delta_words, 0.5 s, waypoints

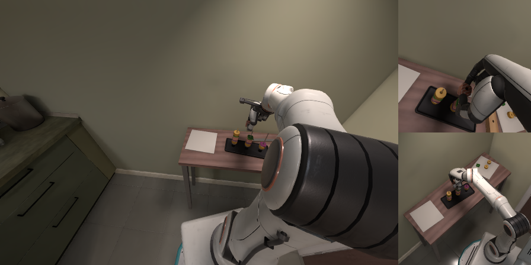R 282 488 577, -9 100 3, 33 0 94, 13, tips 24 43 154, 25 90 156, 9 64 89, -14 61 79, -31 59 72. Base. Camera 683, 0 68 73, 100 0 0

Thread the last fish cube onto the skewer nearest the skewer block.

R right 105 down 7 near 31 ccw 6 close 13t501504498i501496498m500499501r500500500l501500500
